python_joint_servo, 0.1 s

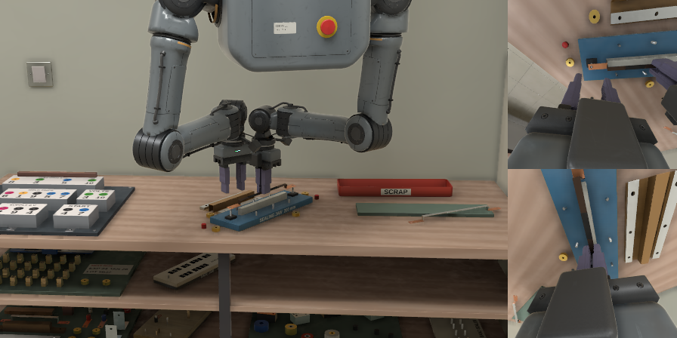R joints -1 -1 -28 93 -27 -93 -70, 358 -25 76, 0 0 -100, 82 58 0, 8. L joints -12 15 -42 116 19 -98 45, 272 84 116, 1 1 -100, 35 -94 0, 40. Torso joints 635. Base. Camera -1661 488 713, 94 -23 -27, -24 -97 -1
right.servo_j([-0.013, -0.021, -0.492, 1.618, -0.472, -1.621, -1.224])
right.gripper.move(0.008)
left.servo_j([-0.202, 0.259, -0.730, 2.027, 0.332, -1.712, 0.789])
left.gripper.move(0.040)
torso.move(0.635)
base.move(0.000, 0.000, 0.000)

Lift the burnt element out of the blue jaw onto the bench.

right.servo_j([-0.019, -0.032, -0.479, 1.646, -0.478, -1.648, -1.232])
right.gripper.move(0.000)
left.servo_j([-0.201, 0.259, -0.731, 2.026, 0.332, -1.711, 0.790])
